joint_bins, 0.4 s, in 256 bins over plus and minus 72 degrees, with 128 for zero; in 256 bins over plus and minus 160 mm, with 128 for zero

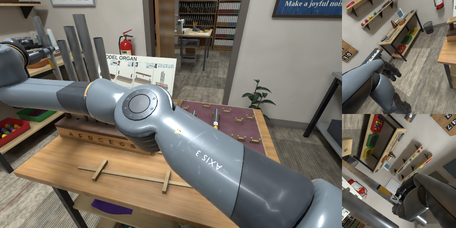R joints 108 4 -95 34 25 -54 4, 812 85 359, 73 -68 2, 68 73 0, 15, tips 17 31 123, 25 63 124, 6 63 124, -14 43 57. L joints 8 85 34 120 78 -103 42, 458 442 287, 1 0 -100, -95 -31 -1, 68, tips 17 -4 124, 27 -89 125, 6 -89 125, -13 -40 66. Torso joints 499. Base. Head -25 33. Camera 131 -38 475, 76 -36 -54, -43 -90 0

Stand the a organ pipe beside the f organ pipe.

124 125 126 124 126 128 130 0 128 128 128 128 128 128 128 128 128 128 128 128 128 128 128 128 128 128 128 180 128 128 128 128 128 128 128 128 128 128 128 128 128 128 128 128 128 128
